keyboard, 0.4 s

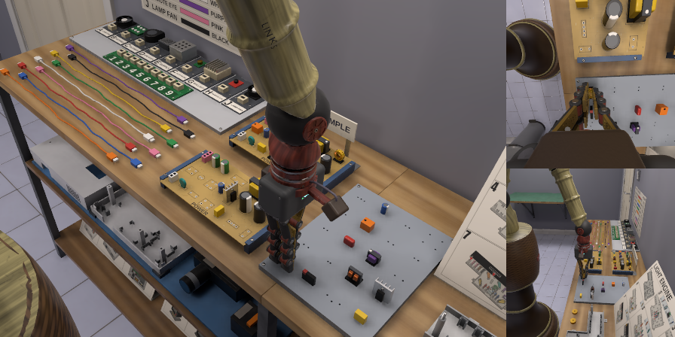R 59 643 531, 0 100 0, 70 0 71, 7. Camera 668, 1 65 76, 100 -1 0

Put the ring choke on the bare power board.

> a1 r41 w19 x7
